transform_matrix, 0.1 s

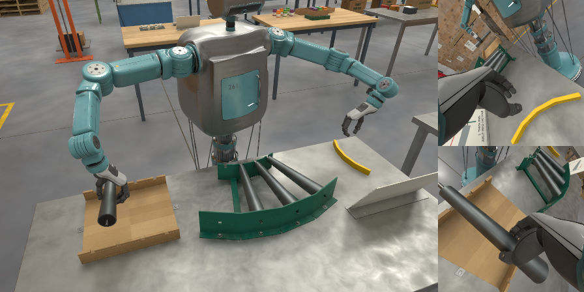R 262 -647 142, -13 -38 -91, 31 86 -40, 37, tips 15 22 124, 21 73 125, 4 74 125. L 471 338 145, 0 0 -100, 30 96 0, 26, tips 15 -27 124, 21 -67 125, 4 -67 125. Base. Camera 1068 -738 837, -69 45 -57, 56 83 -2
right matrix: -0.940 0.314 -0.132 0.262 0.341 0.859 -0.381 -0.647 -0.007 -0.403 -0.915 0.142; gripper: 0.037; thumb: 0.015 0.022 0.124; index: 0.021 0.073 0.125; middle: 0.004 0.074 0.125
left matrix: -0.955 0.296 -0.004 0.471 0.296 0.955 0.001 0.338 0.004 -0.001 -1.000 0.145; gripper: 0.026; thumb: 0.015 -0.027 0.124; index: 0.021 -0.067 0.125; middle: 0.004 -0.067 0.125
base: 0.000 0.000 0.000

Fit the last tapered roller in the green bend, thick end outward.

right matrix: -0.920 0.367 -0.134 0.281 0.391 0.866 -0.311 -0.590 0.002 -0.339 -0.941 0.145; gripper: 0.022; thumb: 0.018 0.050 0.115; index: 0.020 0.052 0.120; middle: 0.004 0.063 0.122
left matrix: -0.955 0.296 -0.004 0.471 0.296 0.955 0.000 0.338 0.004 -0.001 -1.000 0.145; thumb: 0.015 -0.026 0.125; middle: 0.004 -0.068 0.125
